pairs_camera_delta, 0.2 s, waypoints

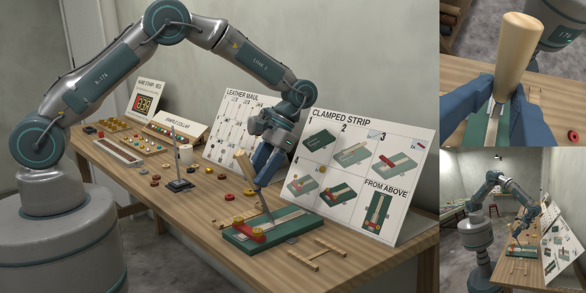R 83 82 1196, -48 88 5, -43 -29 86, 29. Camera 1434, -9 -95 -30

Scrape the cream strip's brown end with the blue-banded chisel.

position x=+30 y=-9 z=+18 rotation rx=+0.2 ry=+0.5 rz=-0.1 grip=-11
